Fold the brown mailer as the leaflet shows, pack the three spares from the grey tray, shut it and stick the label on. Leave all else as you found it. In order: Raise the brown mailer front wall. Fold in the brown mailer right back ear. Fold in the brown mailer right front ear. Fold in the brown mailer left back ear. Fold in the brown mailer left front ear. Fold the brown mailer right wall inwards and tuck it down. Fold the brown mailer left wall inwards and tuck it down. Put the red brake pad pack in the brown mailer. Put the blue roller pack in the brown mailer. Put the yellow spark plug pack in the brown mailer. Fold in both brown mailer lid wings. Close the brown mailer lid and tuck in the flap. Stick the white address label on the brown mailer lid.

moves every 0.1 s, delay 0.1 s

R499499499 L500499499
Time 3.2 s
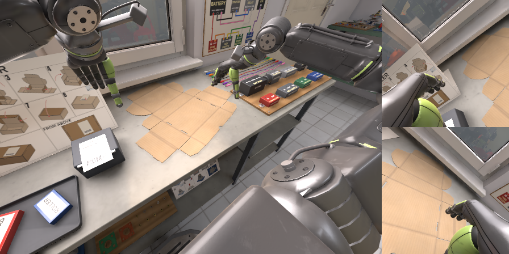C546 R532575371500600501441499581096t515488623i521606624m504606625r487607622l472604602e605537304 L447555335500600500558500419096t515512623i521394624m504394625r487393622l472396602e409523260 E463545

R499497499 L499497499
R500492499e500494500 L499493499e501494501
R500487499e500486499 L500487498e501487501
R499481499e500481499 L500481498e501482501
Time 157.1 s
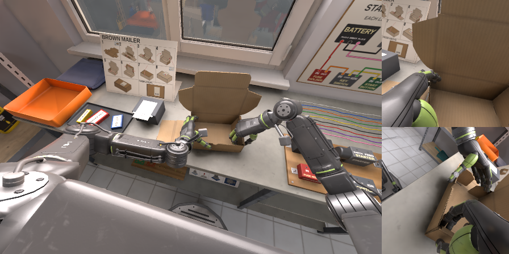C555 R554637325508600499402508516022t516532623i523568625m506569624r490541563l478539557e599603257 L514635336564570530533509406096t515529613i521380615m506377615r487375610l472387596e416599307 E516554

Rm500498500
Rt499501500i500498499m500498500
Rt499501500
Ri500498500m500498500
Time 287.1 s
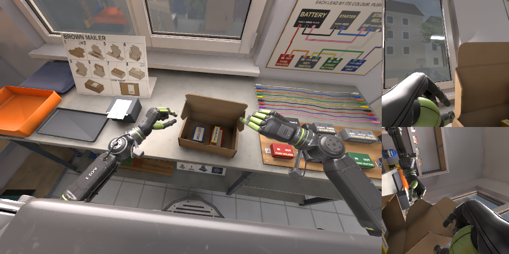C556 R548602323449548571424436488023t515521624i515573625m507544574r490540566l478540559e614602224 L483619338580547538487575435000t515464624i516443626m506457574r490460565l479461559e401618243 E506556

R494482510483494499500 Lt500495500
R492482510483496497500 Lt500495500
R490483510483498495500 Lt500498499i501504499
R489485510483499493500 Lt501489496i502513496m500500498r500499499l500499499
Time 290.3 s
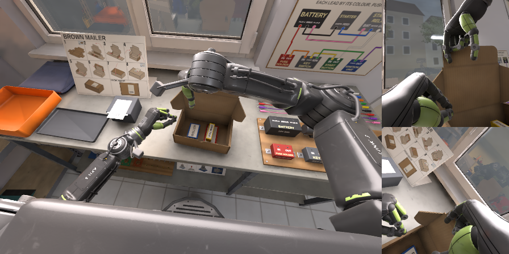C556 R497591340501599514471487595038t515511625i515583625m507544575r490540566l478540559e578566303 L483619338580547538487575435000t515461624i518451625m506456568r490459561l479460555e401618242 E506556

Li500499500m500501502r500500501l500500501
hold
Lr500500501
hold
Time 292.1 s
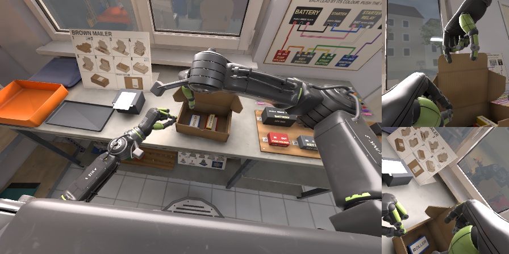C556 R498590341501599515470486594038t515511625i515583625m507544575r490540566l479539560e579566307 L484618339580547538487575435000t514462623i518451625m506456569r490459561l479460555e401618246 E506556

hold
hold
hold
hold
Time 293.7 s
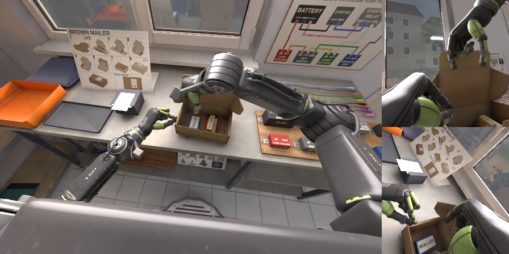C556 R500596337495600506451492587038t515511625i515583625m507544575r490540566l479539560e584575299 L484619338580547538487575435000t514462624i518451625m506456569r490459561l479460555e401618242 E506556

R517511493501482506500e520533474
R520510494503482506500e521531471 Lt500497499
R524510495506483506500e522529467
R528509496509484506500e523527463
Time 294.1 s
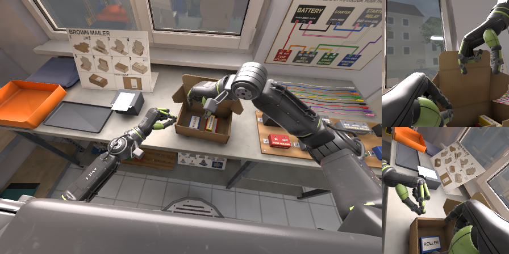C556 R508600334486599507431485570038t515511625i515583625m507544575r490540566l479539560e592589288 L483619338580547538487575435000t514462624i518451625m506456569r490459561l479460555e401618242 E506556

R531509496512485506500e523525460
R533508497515488505500e522521458
R535507497517490503500e520516457
R536505497519492500500e519511458
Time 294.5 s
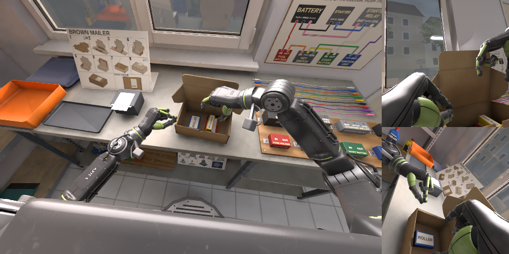C556 R521604334476594523420467550038t515511625i515583625m507544575r490540566l479539560e602599270 L483619338580547538487575435000t514463624i518451625m506456569r490459561l479460555e401618242 E506556

R536503498519494498500e518507460
R535501498519495497500e516503463
R533500498518496496500e515500465
R530499497517497495500e513498469 Li500498500
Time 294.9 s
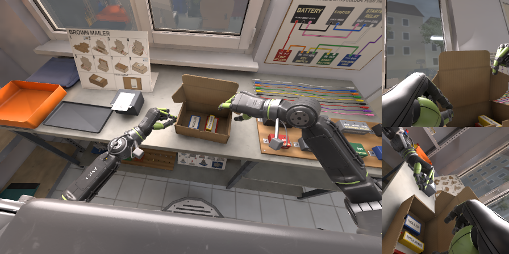C556 R537605334476585547415458532038t515511625i515583625m507544575r490540566l479539560e609603252 L483619338580547538487575435000t514463624i518451625m506456569r490459561l479460555e401618243 E506556

R526498497515498494500e511496474
R522497498513499494500e509495478
R518497498511499495500e507495483
R513497498508499495500e506496487
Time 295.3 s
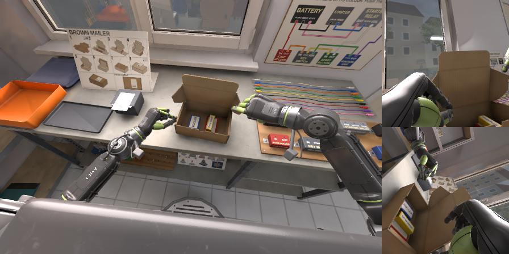C556 R548604333482574564411460521038t515511625i515583625m506544575r490540566l479539560e614601240 L483619338580547538487575435000t514463624i518451625m506456569r490459561l479460555e401618243 E506556

R508498499505500497500
R504498500503500498500
hold
hold
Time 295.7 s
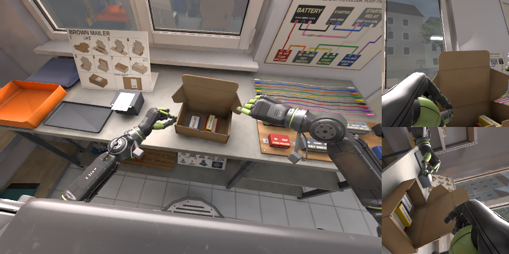C556 R551603333485570569409463517038t515511625i515583625m507544575r490540566l479539560e616600236 L483619338580547538487575435000t514463624i518451625m506456569r490459561l479460555e401618243 E506556

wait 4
R499499500
hold
hold
Rt500502499i500496500 L498497502505503505500
Rt500510499i500488500 L497494504509506510500t500500499i500495501l500500501
Rt500511500i500488500 L496492505510507511500t500508500i498485502m500501503r500500502l500500502
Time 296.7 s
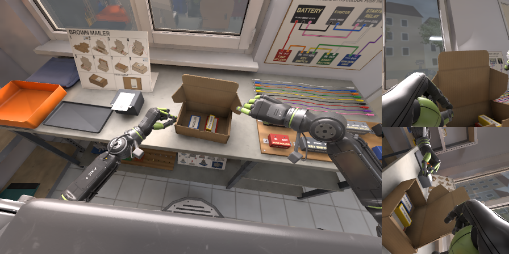C556 R551603333485571569409463517037t515511625i515582625m506544575r490540566l479539560e616600236 L483619338579548538484576437000t514463624i518451625m506456569r490459561l479460555e400617244 E506556

Rt500511500i500490500 L496493505510507511500t500515500i499479501m500501505l500501504
Rt500502500 L496493505511507511500i497477501m500500505r500500502l500501504
Rt500503500 L496493505511507511500i498486499r500500502l500500502
Rt500499500m500500499 L497493505510506511500t500502500i499495499r500500502l500500501
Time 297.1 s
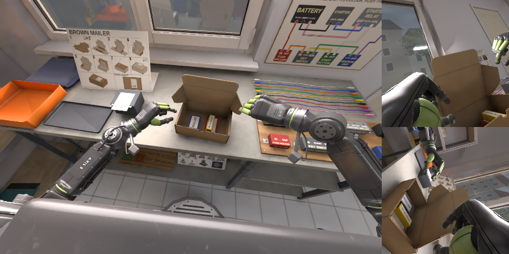C556 R551603333485571569409463517019t515523624i515569625m507544575r490540566l479539560e616600236 L481616341574555538464581453015t514475624i517434627m506457573r490459563l479461559e397614250 E506556

Rt500505499i500494499m500500498r500500499l500501499 L497492505510507511500i499501499r500500502
Rt500503500i499500500m499500500r500501500 L497493505510507511500t500499501
Rt500505499i500495499m499500500r500500499l500500499 L496493505511507511500i499500500
Rt500500501i500503500m500500501r500500501l500500501 L496493504511507511500
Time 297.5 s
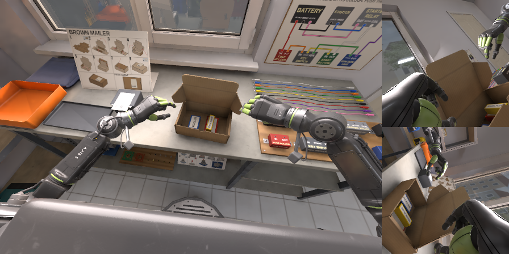C556 R551603333485571569409463517015t515525624i515566625m506544573r490540566l479539559e616600236 L480614343569561540447579471019t514477624i515429626m506456574r490459565l478461560e393611257 E506556

L497492504510507511500t501499500
R499500501501500500500 L497493504510507511500e498494513
R499501502 L497493505511506511500
R500502503502499499500 L498493505511506511500t500499500
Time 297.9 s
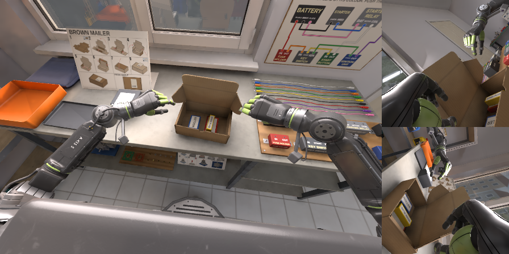C556 R551603333485570570409463517016t515525625i515568625m506544574r490540566l479539560e616600236 L478611346563565543432572490019t515476624i515429626m506456574r490459565l478461560e392607263 E506556

R500502503 L498493504510507511500
R500502503502500500500 L498494505510507511500
R500501503502500500500 L499494506510507511500
R499502503502499499500l500500499 L500494506511507511500
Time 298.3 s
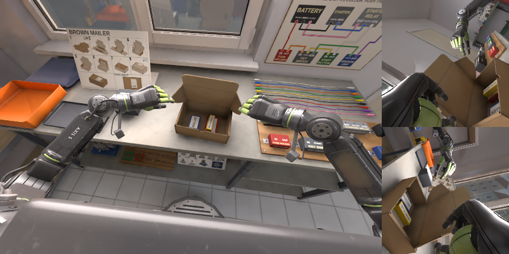C556 R551604335485569571408463516016t515525625i515569625m506544574r490540567l479539560e615601237 L477609348556567548421560509018t515475624i515429626m506456574r490459565l478461560e391604269 E506556

R499501502 L502494507511507511500
R500500501 L506495510510507511500
L508495511510506510500
L505497507506504506500
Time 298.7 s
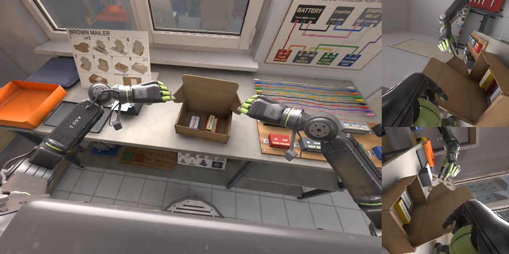C556 R551605336485567572408464514016t515525625i515569625m506544574r490540566l478539559e614601237 L478607352551568553414543527018t515475624i515429626m506456574r490459565l478461560e392600277 E506556

hold
R499499498
hold
hold
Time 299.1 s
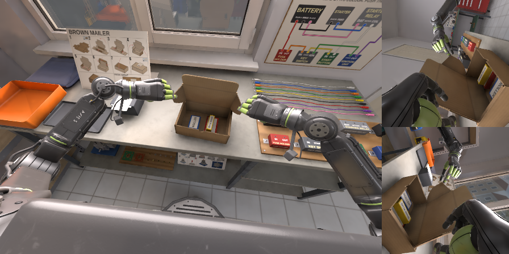C556 R551605336485567572408464514016t515525625i515569625m506544574r490540566l478539559e614601237 L479606354549568555413537532018t515475624i515429626m506456574r490459565l478461560e393599280 E506556

hold
R497499506500501501500t500504499i500499500r500500499 L506500504499498499500t500497499i500503499
R494498512500502502500t500509498i500495499m500500498r500500498l501500499 L512501509499497498500t500492498i501508498m500500498r500500499l501500499
R494498513501502502500t500504499i500499500m499500500r500500499l501500500 L513501511499497497500t500497499i500503499m500501500r500501500l501500500
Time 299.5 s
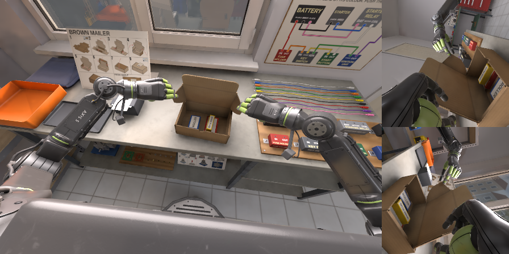C556 R550605338485567572408463515014t515527624i515568625m506544574r490540566l478539559e613602238 L481607356549568555413538530016t515474624i515430626m506456574r490459565l478461560e394600281 E506556

R494498511501502502500t500506499i500495499m500500499r500500499l500500499 L511500509499498498500t501494499i501507499m500500498r500500499l500500498
R495498509500502502500t500496501i500501501m500500501r500500501l500500501 L508500506499498498500t501490497i501510497m500500497r500500497l500500497
R497498506500502502500t500499501i500498501 L506499504498498498500t501491498i501509498m500500497l501500497
R499498504498504505500t500501500i500499500 L504499503495495496500t501492498i501507498m500500497r500500497l501499497
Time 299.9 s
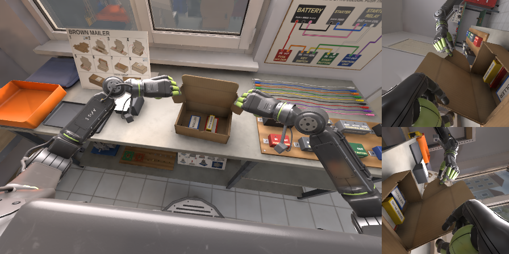C556 R548605343485567573410460518009t515531624i515566625m506543574r490540566l479539559e610605243 L486607360549567556413542526002t516465622i516440623m506456571r490460563l479461557e399601283 E506556

R500497503496508509500t499500500i500498500 L502497503492492494500t500497499i500503499m500500497r500500497
R501497502495510511500t500499500 L501497502491491492500t500498500i500503500m500500497l500500498
R501497503495509511500 L500496503491491493500m500500497r500500497l500500498
R500496504493507508500t500499500 L501495504491493496500t501501501i500499501m500500497l500500498
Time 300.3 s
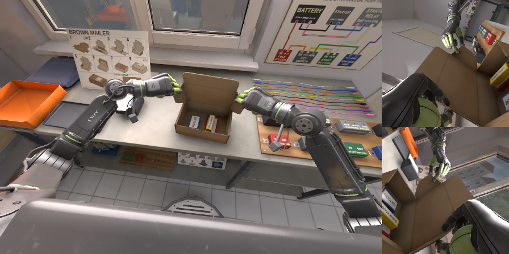C556 R548604345484569571419450530009t515530624i516564625m506543574r490540566l479539560e607608243 L486607361549569553415552511000t515464622i516442623m506456567r490460560l479460554e399602283 E506556

R500494506491506505500 L503495506490495499500t502501501r500499498l500499498
R499494507491507505500 L504495506489494499500m500499499l500499499
R497495506490509506500 L505495504489492499500t503500501i499498501m500499501r499499500l500499501
R497495504490511507500 L505494502489490499500i499499501m500500502r499499501
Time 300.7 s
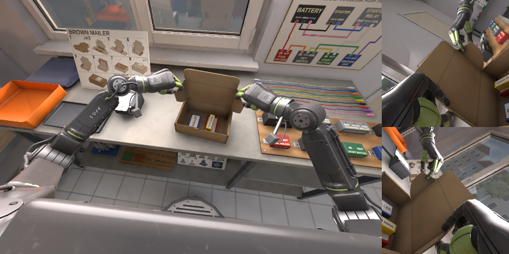C556 R548603348484576563429447546010t515529624i516564625m506543574r490540566l479539560e603610246 L488606364545577546416554493002t514466623i517442624m507456565r491459558l479459552e400600286 E506556

R496495503491512507500e479512510 L505495501489488498500r500500502l500500502
R493498501495514505500e474516505 L506498498493486497500m500500502r500500502e504506498
R492499499498517503500t501502500 L506499496497484497500t502499500i500499500m500500502r500500502l501501502e508514493
R492499498499518503500 L506499495498483497500t502500500m500500503r500500502e516523490
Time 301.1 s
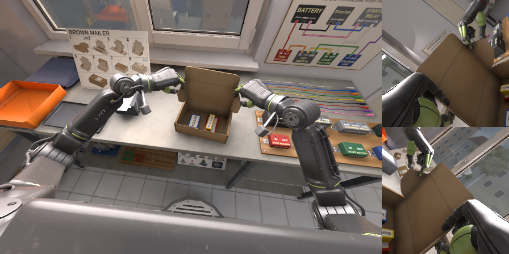C556 R546602349488581557445447564011t514528624i516564625m506543574r490540566l479539560e595615250 L490605364539581544421554470004t515467624i516441625m507456567r490459560l478459554e401600287 E506556

R492499499500517503500 L506498496498484497500r500501502l501501502e526529488
R492499500500517504500 L507499497498484496500t501500500i499499500m500500503r500501502e536533486
R492499500499516505500t501503500 L507499498497485495500l500500502e547535483
R493499500499514508500e471508502 L505499498495486494500r500500502e554533483
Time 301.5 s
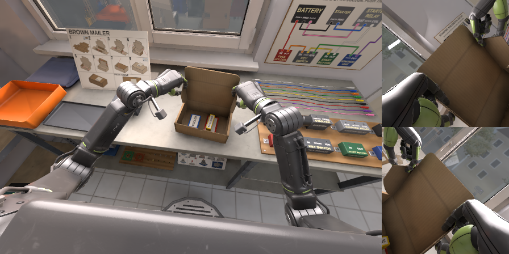C556 R544602349498581558468444577011t514528625i516564625m506543574r490540566l479539560e580623250 L492604363532581550434556451006t515469624i516439625m507456571r490460563l479461557e411611282 E506556

R494498501499511509500e486503502 L504500498494490494500i500499501m500500503r500500503l500500503e551525485
R496499500500500503500t502507499i500495499m500500499r500500499l500500499e507497503 L504501498497501498500t501500500r500500502l500500502e531512492
R498499500501489496500t502511497i501490497m500500497r500500497l500500497 L503500498503511503500t501497500i500502500r500500502e511502499
R499500499502487494500t503516495i502486495l501500497 L501500498505512504500t502493498i501506498r500500501e504500501
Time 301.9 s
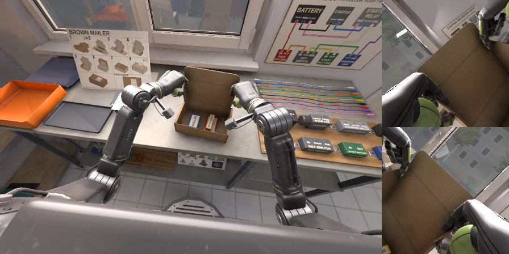C556 R542602350497582558477443579007t514530625i516562625m506543573r490540566l479539559e574625251 L494604363533582548440557444007t514469624i515438626m507456574r490460565l479461559e429622276 E506556

R499499498503489495500t503515495i502488496m500500497r500500497 L500500498505510503500t503487496i502511496m500500497r500500497l500500498e503501501
R499499497503491496500t503513495i501491497m500500497r500500497l501501498 L500500498504509503500t503484495i502514495r500500497l501500497
R499499497503491496500t503511496m500500497l500500498 L500499497504509502500t502490497i501507498m500500497r500500497
R500499498503491496500t502509497i501495498m500500497r500500497l500500498 L499499497505509502500t502491497i501506498m500500497r500500497l501499498
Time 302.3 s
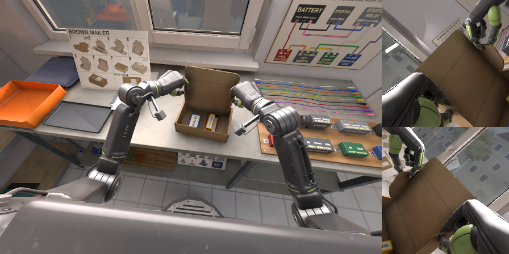C556 R542602349494580560460443572000t514537622i517554623m506543569r490540562l479540556e584621251 L494605362536580548429557458000t514462623i517446623m507456571r490460563l479460557e430621276 E506556

R500500498503492496500t502510497i501493497m500500497r500500497l500500498 L499499498505508502500t503489496i502507497m500500497l501500498
R500500498503492496500t502508498i501494498m500500497l500501498 L499500498504508502500t502495499i500502499m500500497r500500497l500500498
R501500497503491497500t502503499i500499500m500500497r500501497l500501498 L499500498504508502500t502497500i500501500m500500497r500500497l500500498
R501500497503491496500t502501500i500501501m500500497l500501498 L499500498505509503500t501497500m500500497l500500498
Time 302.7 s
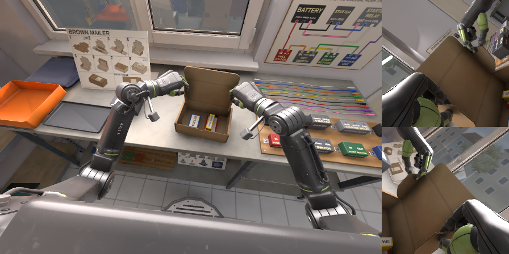C556 R542602349491578562448443563000t514538623i517554623m507544566r490540559l479540553e592617250 L494605362540578548423557472000t514462623i517446623m507456568r490460560l479460555e425619278 E506556

R501500497503492496500m500501498 L498500497505509503500m500500497r500499498l500499498
R500501497503492496500t501503500i500498500r499502499l500501499 L498500497505508502500t501495499i500503499l500499498
R500501497504491496500t501505499 L498501498505508502500m500499498
R501500498503491496500 L499500498505509502500r499499499l500499499
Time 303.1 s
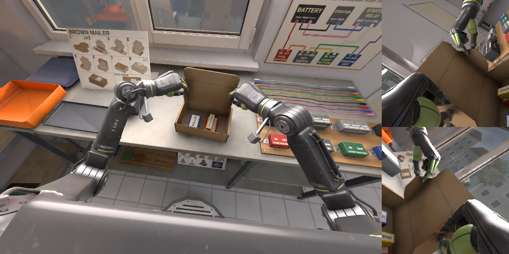C556 R542602348487575564436444553000t514537623i517554624m507544563r490542557l478542551e600613249 L493605361544575549418556487000t514462624i517446624m507456565r490459558l479459552e421617279 E506556

R501500499503492496500t501505499 L500500499504509502500
R500500500503492496500i500497499 L500499499504508503500r499499499
R499500499502492496500 L500499499504507503500
R500499499501495497500 L500499499503505501500
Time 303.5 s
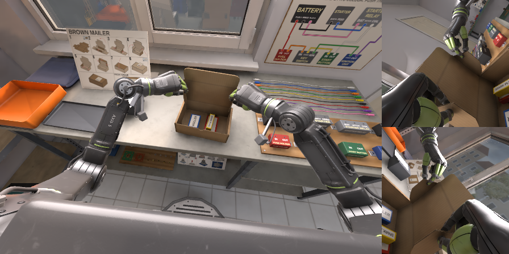C556 R542603348484574566427447542000t515538623i516554624m507545563r490542557l478542551e606607249 L493606361547574548415553502000t515462624i516446624m507455564r490458557l478458551e419615282 E506556

Lr500499500
Rt501505499i501496499 Lt500494498i500504499
Rt501504499 Lt500495498i500503499
R499499499501500500500t501506498i501494498
R498501496505500499500t501508497i501492497 L499501496504500499500
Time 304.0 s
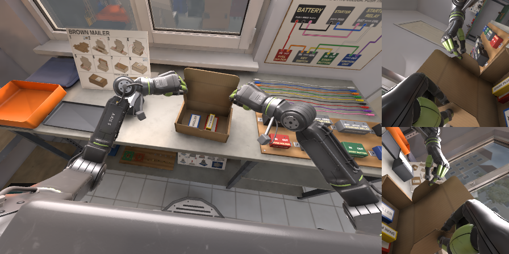C556 R542603348484574566424448539000t515539623i517554624m507545563r490542557l478542551e608604250 L493606361548573548415553505000t515462623i516446624m507455563r490457557l478458551e419614283 E506556

R498503494509500498500t501507498i501494498r500501499 L498503494509501498500t500495499
R498504493510501497500t501508497i501493497 L497504493511501497500t500494499i501504499
R498505492510501497500t501510497i501492497m500501499 L498504493510501497500t500495499i500503499r500500499
R497506491510500498500t502511496i502490496 L498506491510500498500t500494498i501504499
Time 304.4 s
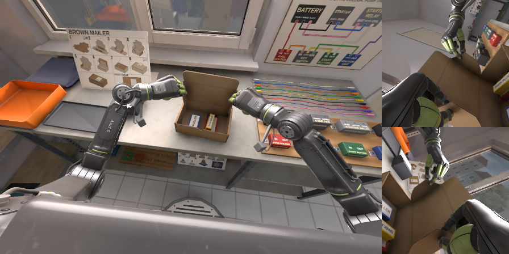C556 R541604346487565574423446533000t515539623i517554624m507545563r490543556l478542551e608606245 L492607359551565556417554513000t515461624i517446624m507455563r490457557l478458551e418617278 E506556

R497508490510500498500t502513495i502488495 L497508490510500498500t500493497i501506498
R497509489510500497500 L497509490509500497500t500491497i501508497
R497510490510500497500 L497510490509500497500t501493498i501506498m500500499
R497510490509500498500 L497510490509500498500t501492497i501507497
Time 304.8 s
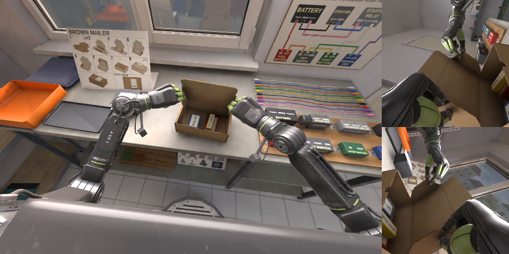C556 R540607342489554584420445525000t514540623i517553624m507546562r490543556l478542551e607609237 L491610355554554565419555521000t514461623i517446624m507455563r490457556l478458551e418621269 E506556

R497511490509500498500i502487495 L497511491510500498500t501490497i501509497
R498511491509500497500 L497511492510500497500t502488496i502510496
R498511492509500497500 L497512492509500497500t501487495i502512495
R498512493510500497500 L498512493509500498500t502487495
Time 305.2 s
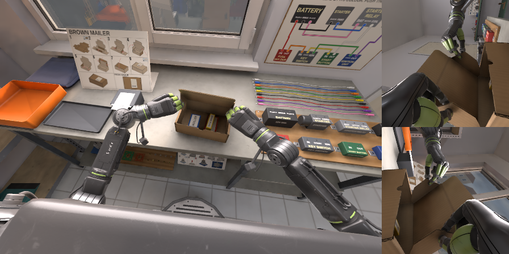C556 R540612338491542590418445518000t514540623i517553624m507545562r490543556l478542551e606611231 L490615352556542572422555529000t514460623i517447624m507455563r490457556l478458551e420625261 E506556

R498513493510500497500 L498512493509500498500t502486495i502513495
R498513494509500498500 L498513494509500498500
R499512495508500498500 L498512495509500498500
R499507497505500498500 L499507497506500498500t502489496i502511495l500500499
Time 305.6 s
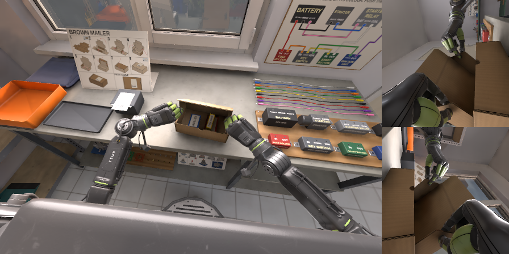C556 R539617336492529595416446510000t514540623i517553624m507545562r490543556l478542551e605611226 L489620349557529577424553537000t513460623i517447624m507455562r490457556l478458551e424627254 E506556

Lt503487495i503513494
L500500501t502489496i502510495
Lt502494498i501505498
Lt501495499i500504499
Lt500498500i500502500
